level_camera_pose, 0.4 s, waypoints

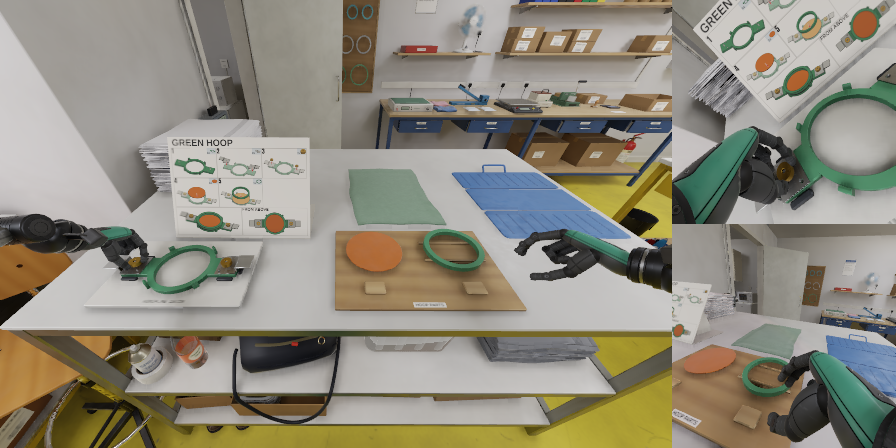R 412 376 345, -58 79 21, 0 -26 97, 44, tips 15 17 124, 24 76 125, 6 76 125, -10 41 66, -21 39 60. L -516 453 418, 0 100 1, -8 1 -100, 2, tips 2 -34 124, 28 -59 124, 7 -44 70, -10 -42 62, -21 -41 56. Base. Head 0 38. Camera 497, 0 62 79, 100 0 0
R603594336442579521500474597044t500500500i500500500m500500500r500500500l500500500 L371613354500600501492501400002t500500500i500500500m500500500r500500500l500500500 B500500500 E500500

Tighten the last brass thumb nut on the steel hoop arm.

Rt499500500i500501500r500500499l500500499 L371613355500600501491501400009t499506500i500493501r500500499
